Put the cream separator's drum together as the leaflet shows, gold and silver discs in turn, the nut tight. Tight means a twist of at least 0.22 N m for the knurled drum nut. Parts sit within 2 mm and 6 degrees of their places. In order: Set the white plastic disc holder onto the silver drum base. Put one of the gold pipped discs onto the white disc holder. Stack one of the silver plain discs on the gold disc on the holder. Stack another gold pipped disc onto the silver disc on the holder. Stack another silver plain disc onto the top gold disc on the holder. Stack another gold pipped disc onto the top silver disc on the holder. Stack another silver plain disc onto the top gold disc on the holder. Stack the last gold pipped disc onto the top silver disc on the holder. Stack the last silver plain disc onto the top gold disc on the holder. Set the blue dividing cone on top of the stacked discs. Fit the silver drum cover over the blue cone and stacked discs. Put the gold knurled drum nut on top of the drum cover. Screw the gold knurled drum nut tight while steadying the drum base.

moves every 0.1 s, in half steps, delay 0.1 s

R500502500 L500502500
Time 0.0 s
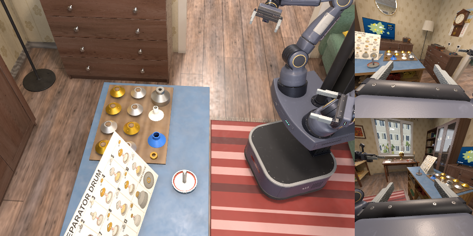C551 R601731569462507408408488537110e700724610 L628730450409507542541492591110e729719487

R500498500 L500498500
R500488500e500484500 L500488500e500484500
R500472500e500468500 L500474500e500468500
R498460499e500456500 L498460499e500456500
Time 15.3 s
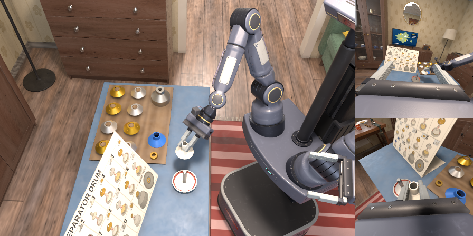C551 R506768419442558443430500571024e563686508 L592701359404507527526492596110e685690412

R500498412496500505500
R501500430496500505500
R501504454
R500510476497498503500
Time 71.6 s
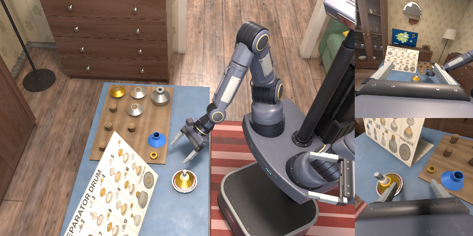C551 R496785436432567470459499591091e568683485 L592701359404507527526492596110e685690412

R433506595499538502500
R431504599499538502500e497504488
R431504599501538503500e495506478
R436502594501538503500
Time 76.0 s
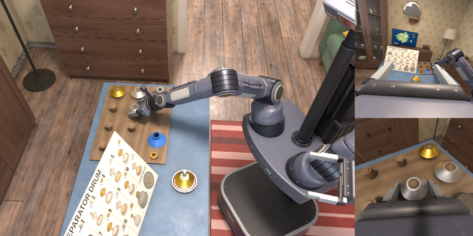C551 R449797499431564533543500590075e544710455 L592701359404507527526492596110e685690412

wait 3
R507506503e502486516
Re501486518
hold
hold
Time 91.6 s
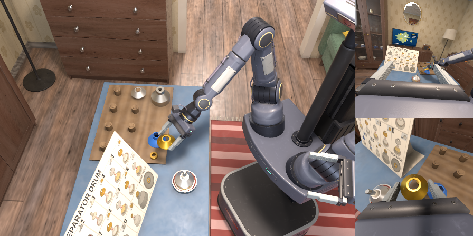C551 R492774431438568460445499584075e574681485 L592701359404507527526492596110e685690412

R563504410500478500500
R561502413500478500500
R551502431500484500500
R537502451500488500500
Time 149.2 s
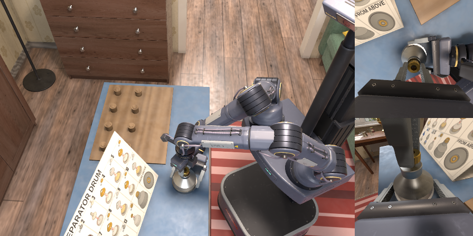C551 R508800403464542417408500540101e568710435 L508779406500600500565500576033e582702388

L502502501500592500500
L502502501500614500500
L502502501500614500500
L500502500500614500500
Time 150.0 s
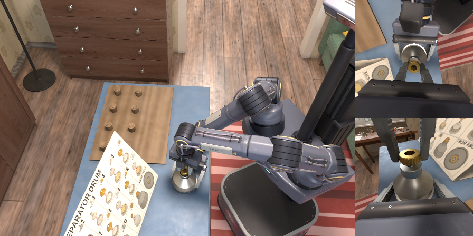C551 R508800403464542417408500540101e568710435 L509779406500600500579500438033e581707378

L500502500500614500500
L499502502500616500500e492522479
L499502502500618500500
L499502502500616500500
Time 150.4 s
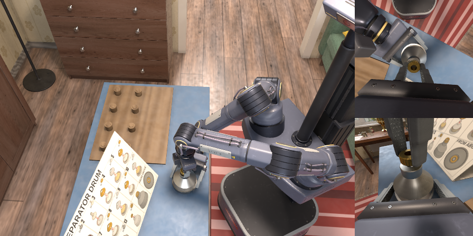C551 R508800403463542417408500540101e568710435 L509779405501600500497500400033e579711374

R504502500 L499502502499612502500
L498502504499616502500
L498502504499618502500e491520485
L498502504502614501500
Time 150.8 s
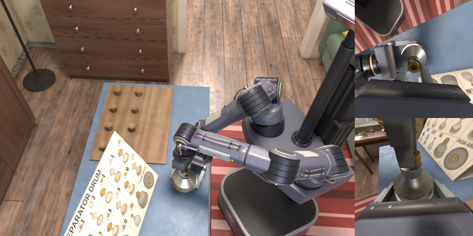C551 R508800403463542417408500540101e568710435 L509779405501600499431500428033e578714370

L498502504502614501500
L500502504502614501500
L500502504502614501500e492520488
L500502504500616500500
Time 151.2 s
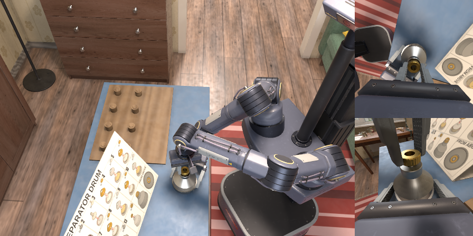C551 R508800403463542417408500540101e568710435 L509779405500600499400500501033e577718368

L500502504500616500500
L500502504502616501500
L502502505500616500500e493520492
L502500505500616500500
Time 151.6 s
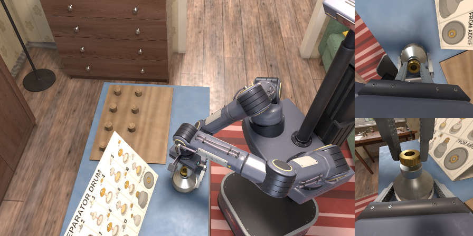C551 R508800403464542417408500540101e568710435 L508780405500600499433500574033e576721366

L503500503500610500500
L503500503500568500500
L503500503500528500500
hold
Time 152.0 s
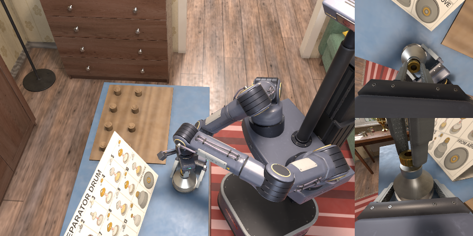C551 R508800403464542417408500540101e568710435 L508780405500600500479500598033e575724364

hold
L501500503500500500510
L501500503500500500509
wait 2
L502502501500492500500
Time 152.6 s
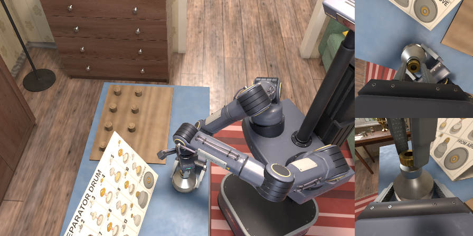C551 R508800403464542417408500540101e568710435 L508779406500600500480500598042e575724365

L503502499500456500500e499498502
L503502499500416500500
L504502502500396500500
L504500502500394500500
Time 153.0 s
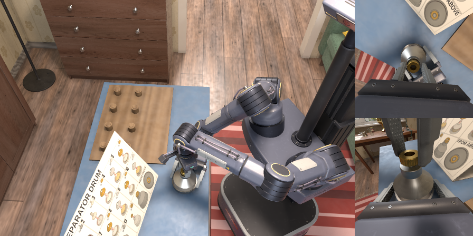C551 R508800403464542417408500540101e568710435 L508780406500600500443500582042e576722365

L502500501500392500500e504484511
L500502500500390500500
L502502501500392500500
L502500501500394500500
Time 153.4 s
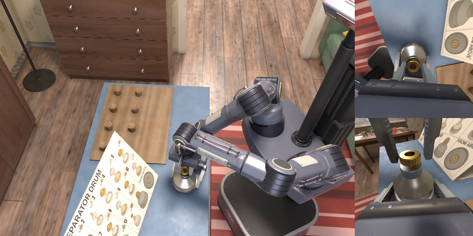C551 R508800403464542417408500540101e568710435 L508780406500600500400500509042e577718368

L504500502500394500500e506484511
L503500499500394500500
L502502501500392500500
L502502501499392502500
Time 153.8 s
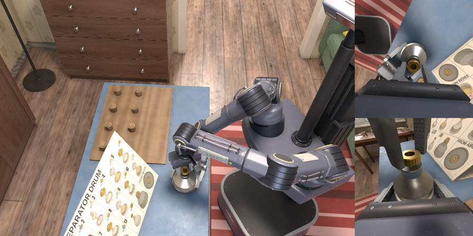C551 R508800403464542417408500540101e568710435 L508780406500600500423500436042e578715370

L502500501499394502500e505484513
L502500501502392501500
L502502501502394501500
L502502501500394500500
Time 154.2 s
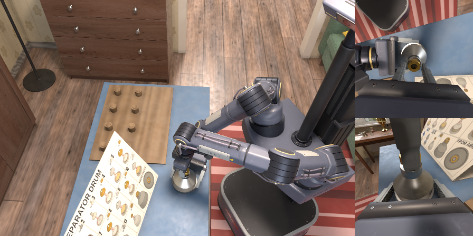C551 R508800403464542417408500540101e568710435 L508780406500600500489500401042e579711373

L504500502500392500500
L503500499500390500500e506488516
L502500501500390500500
L502502501500390500500
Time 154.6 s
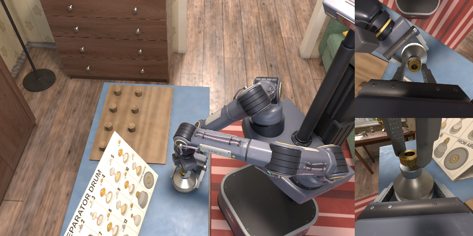C551 R508800403464542417408500540101e568710435 L509780406500600500554500416042e580708377

L502500501500392500500
L503500499500392500500
L502500501499392502500e504488515
L502502501499392502500
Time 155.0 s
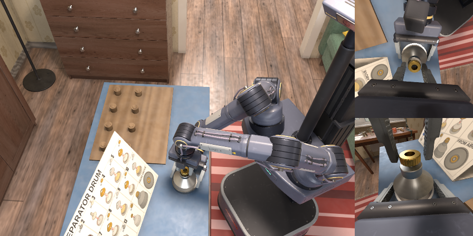C551 R508800403464542417408500540101e568710435 L508779406500600500598499479042e581705381

L503502499502394501500
L502502501502400501500
L502500501500436500500
hold
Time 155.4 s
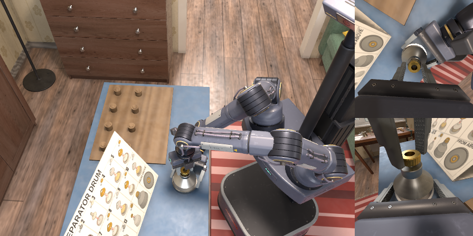C551 R508800403464542417408500540101e568710435 L508780406500600500587500549042e582703385

L503502499500496500500
L503502499500500500480
hold
hold
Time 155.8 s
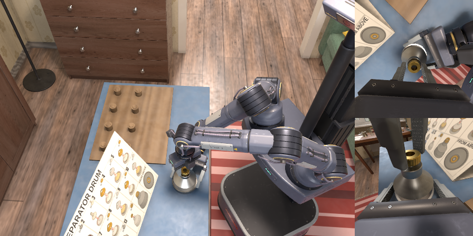C551 R508800403464542417408500540101e568710435 L509779406500600500585500553042e582703385

hold
L502502501499500502500
hold
L500502500499508502500
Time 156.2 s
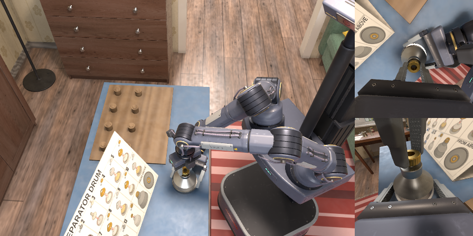C551 R508800403464542417408500540101e568710435 L509779406500600500585500553033e582703385

L500502500500546500500
L500502500500588500500
L500502500499612502500
L500502500499616502500e496514474
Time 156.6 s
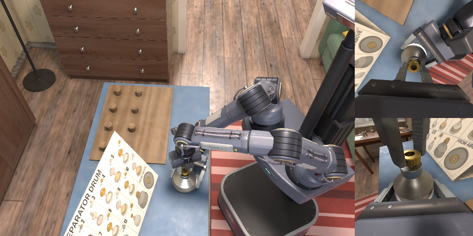C551 R508800403464542417408500540101e568710435 L509780406501600500599500514033e581704382

L500502500500616500500
L500502500500616500500
L500502500500616500500
L497502501502616501500
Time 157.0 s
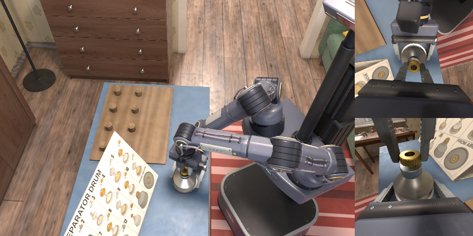C551 R508800403464542417408500540101e568710435 L509780406501600500577499436033e580707378

L497502501500616500500e493520477
L497502501499616502500
L497502501501614503500
L499502502501618503500
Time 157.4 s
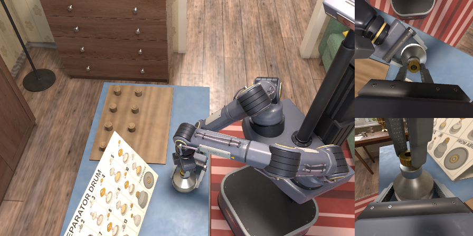C551 R508800403463542417408500540101e568710435 L509780405501600500507500400033e579711373

L497502503501620503500
L498502504500616500500e494522484
L498502504502616501500
L498502504502616501500
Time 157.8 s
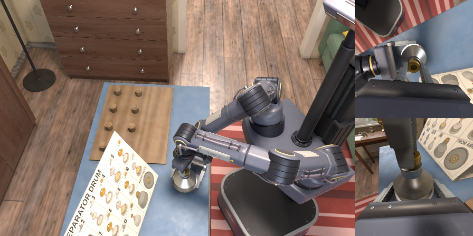C551 R508800403464542417408500540101e568710435 L509780405501600499423500436033e578715370

L498502504502618501500
L498502504502616501500e492520488
L500502504502616501500
L500502504502616501500
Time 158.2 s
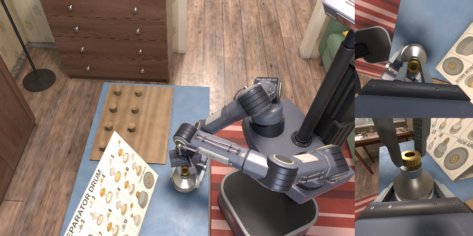C551 R508800403464542417408500540101e568710435 L509780405500600499400500503033e577719367

L500500504500616500500e491520491
L500500504500616500500
L500500504500616500500
L500500504500616500500
